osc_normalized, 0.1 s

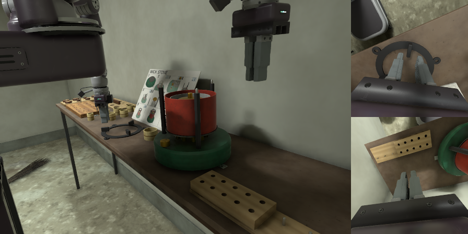R 363 -362 298, 0 1 -100, 9 100 1, 9. L 292 387 65, 0 0 -100, 54 84 0, 30. Base. Camera -36 -625 352, 57 77 -28, 80 -60 -6

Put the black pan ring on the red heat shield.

[0.000, 0.000, 0.000, 0.000, 0.000, 0.000, 0.80, -0.006, 0.000, -0.072, 0.000, 0.000, 0.000, 0.36, 0.000, 0.000, 0.000]
